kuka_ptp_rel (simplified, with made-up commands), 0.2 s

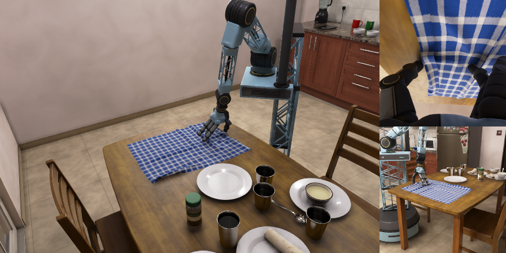R joints -75 46 -16 139 42 1 -23, 297 300 23, 14 -15 -98, 70 71 -1, 109, tips 0 -59 176, 30 122 160, 0 73 178, -30 121 161. Torso joints 540. Camera 0 1835 968, 26 -83 -50, -96 -27 -5

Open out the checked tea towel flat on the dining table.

PTP_REL {A1 0.24, A2 -0.10, A3 0.42, A4 0.39, A5 0.03, A6 -0.46, A7 0.03}
GRIP(70.5)
SET_thumb({thumb_x 0.0, thumb_y 3.6, thumb_z -0.1})
SET_index({index_x 0.0, index_y -6.8, index_z 5.1})
SET_middle({middle_x 0.0, middle_y -7.7, middle_z 0.0})
SET_ring({ring_x 0.0, ring_y -7.0, ring_z 5.4})
